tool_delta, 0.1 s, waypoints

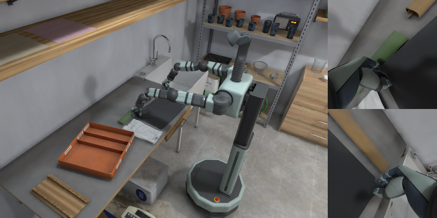R 59 1166 1764, 16 98 -12, -82 19 54, 16, tips 12 24 105, 17 51 105, 3 53 105, -10 52 102. L -169 1172 1390, 17 98 -11, 86 -21 -47, 19, tips 13 -22 105, 17 -53 105, 3 -54 106, -11 -53 102. Base. Camera 2039, 2 62 78, 100 -3 0

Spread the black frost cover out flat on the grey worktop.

R500501500500500500501t500501499i500503500m501501500r500503500 L501499499500500500501t500496499i500499499m500497500r501500500 B500500500
